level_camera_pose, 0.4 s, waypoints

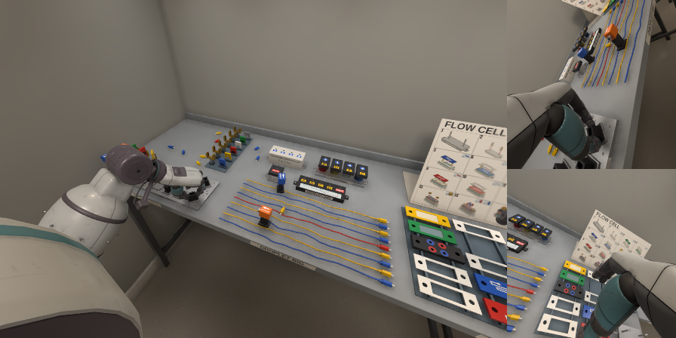R 480 338 185, 0 100 0, 59 0 81, 119, tips 21 -14 152, 30 130 154, 6 130 155. L -217 521 484, -11 94 31, -90 3 -43, 8, tips 22 -38 153, 24 -77 155, 9 -55 79. Base. Head 36 40. Camera 561, 0 64 77, 100 0 0
R620585296500600500559500581119t500500500i500500500m500500500 L446630371489594531410503457008t500500500i500500500m500500500 B500500500 E500500

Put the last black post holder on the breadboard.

L446631371489594531410503458009t500501500m500501501
